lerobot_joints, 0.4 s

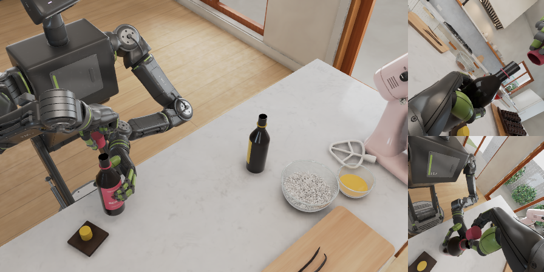R joints 108 25 -68 58 129 -111 -62, 469 -121 333, -1 0 -100, -47 88 1, 23, tips 14 27 124, 23 66 126, 6 64 125, -11 43 56, -22 42 51. L joints 43 14 -67 115 157 55 -30, 480 -135 166, 37 -93 -1, -93 -37 -1, 52, tips 15 -17 124, 20 -84 125, 3 -84 125, -13 -84 121, -29 -85 109. Torso joints 428. Camera 1150 -375 1044, -53 46 -71, 65 76 1
{"right_j1.pos": 107.8, "right_j2.pos": 24.7, "right_j3.pos": -68.0, "right_j4.pos": 58.4, "right_j5.pos": 129.0, "right_j6.pos": -111.3, "right_j7.pos": -62.3, "right_grip.pos": 23, "right_thumb_x.pos": 14.4, "right_thumb_y.pos": 27.4, "right_thumb_z.pos": 124.1, "right_index_x.pos": 23.3, "right_index_y.pos": 66.0, "right_index_z.pos": 125.5, "right_middle_x.pos": 6.3, "right_middle_y.pos": 63.9, "right_middle_z.pos": 124.8, "right_ring_x.pos": -10.5, "right_ring_y.pos": 42.6, "right_ring_z.pos": 56.0, "right_little_x.pos": -22.0, "right_little_y.pos": 41.6, "right_little_z.pos": 51.4, "left_j1.pos": 42.8, "left_j2.pos": 14.1, "left_j3.pos": -66.6, "left_j4.pos": 115.5, "left_j5.pos": 157.2, "left_j6.pos": 54.9, "left_j7.pos": -30.0, "left_grip.pos": 54, "left_thumb_x.pos": 14.8, "left_thumb_y.pos": -17.0, "left_thumb_z.pos": 124.2, "left_index_x.pos": 19.5, "left_index_y.pos": -84.3, "left_index_z.pos": 125.3, "left_middle_x.pos": 2.9, "left_middle_y.pos": -83.7, "left_middle_z.pos": 125.0, "left_ring_x.pos": -13.3, "left_ring_y.pos": -84.1, "left_ring_z.pos": 121.5, "left_little_x.pos": -29.1, "left_little_y.pos": -85.4, "left_little_z.pos": 109.5, "t1.pos": 428.2}

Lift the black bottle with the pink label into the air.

{"right_j1.pos": 107.8, "right_j2.pos": 24.8, "right_j3.pos": -67.9, "right_j4.pos": 58.5, "right_j5.pos": 129.1, "right_j6.pos": -111.2, "right_j7.pos": -62.2, "right_grip.pos": 8, "right_thumb_x.pos": 18.4, "right_thumb_y.pos": 57.3, "right_thumb_z.pos": 113.2, "right_index_x.pos": 20.8, "right_index_y.pos": 47.1, "right_index_z.pos": 118.6, "right_middle_x.pos": 5.6, "right_middle_y.pos": 52.9, "right_middle_z.pos": 119.6, "right_ring_x.pos": -10.7, "right_ring_y.pos": 42.9, "right_ring_z.pos": 55.7, "right_little_x.pos": -21.3, "right_little_y.pos": 40.8, "right_little_z.pos": 52.0, "left_j1.pos": 43.4, "left_j2.pos": 13.6, "left_j3.pos": -66.8, "left_j4.pos": 115.0, "left_j5.pos": 158.1, "left_j6.pos": 54.7, "left_j7.pos": -30.3, "left_grip.pos": 39, "left_thumb_x.pos": 20.7, "left_thumb_y.pos": -69.9, "left_thumb_z.pos": 100.2, "left_index_x.pos": 20.0, "left_index_y.pos": -54.3, "left_index_z.pos": 119.5, "left_middle_x.pos": 4.1, "left_middle_y.pos": -61.9, "left_middle_z.pos": 120.0, "left_ring_x.pos": -12.4, "left_ring_y.pos": -76.1, "left_ring_z.pos": 120.7, "left_little_x.pos": -29.1, "left_little_y.pos": -84.3, "left_little_z.pos": 109.5, "t1.pos": 428.3}
